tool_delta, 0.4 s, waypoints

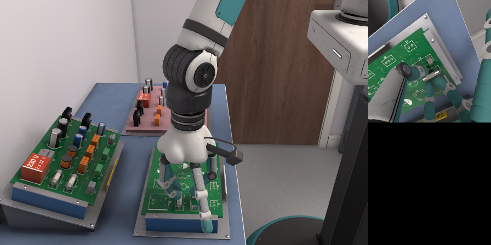R -4 452 508, -5 100 -3, -100 -5 -1, 18, tips 0 -17 147, 112 -36 130, 10 13 146, -10 13 147, -112 -36 130. Base. Camera 516, -1 51 86, 100 1 0

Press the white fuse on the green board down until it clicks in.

R499498507504497506502t500499500i501499499m501501500r499501500l499500499 B500500500
